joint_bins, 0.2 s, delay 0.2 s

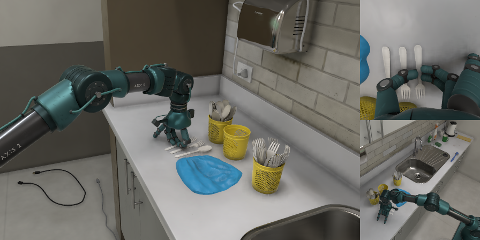R joints 68 61 45 0 74 -81, 313 -713 3, 0 0 -100, 97 24 0, 4, tips 0 -13 128, 35 99 133, 12 9 131, -12 9 130, -35 98 133. Camera -658 -281 615, 82 -37 -43, -40 -92 3

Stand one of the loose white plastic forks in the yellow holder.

125 119 148 128 117 131 0 128 128 128 128 126 129 128 128 128 128 128 128 128 127 129
